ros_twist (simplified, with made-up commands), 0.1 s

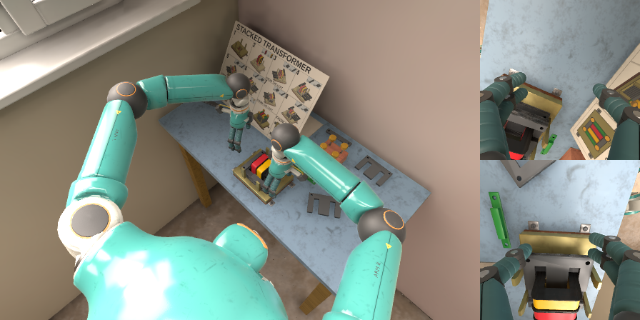R 443 32 68, 0 0 -100, -98 19 0, 75, tips 0 -47 145, 12 46 147, -12 46 147. L 538 226 75, -1 0 -100, 99 12 -1, 89, tips 0 53 146, 12 -52 147, -12 -52 147. Base. Camera 11 -130 916, 44 31 -84, 51 -86 -6

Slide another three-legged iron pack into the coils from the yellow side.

right_twist: {linear: {x: 0.005, y: 0.023, z: -0.002}, angular: {x: 0.00, y: 0.00, z: 0.00}}
right_gripper: {position: 0.077}
right_thumb: {thumb_x: 0.000, thumb_y: 0.000, thumb_z: 0.000}
right_index: {index_x: 0.000, index_y: 0.000, index_z: 0.000}
right_middle: {middle_x: 0.000, middle_y: 0.000, middle_z: 0.000}
left_twist: {linear: {x: 0.000, y: 0.000, z: 0.000}, angular: {x: 0.00, y: 0.00, z: 0.00}}
left_gripper: {position: 0.089}
left_thumb: {thumb_x: 0.000, thumb_y: 0.000, thumb_z: 0.000}
left_index: {index_x: 0.000, index_y: 0.000, index_z: 0.000}
left_middle: {middle_x: 0.000, middle_y: 0.000, middle_z: 0.000}
cmd_vel: {linear: {x: 0.000, y: 0.000}, angular: {z: 0.00}}
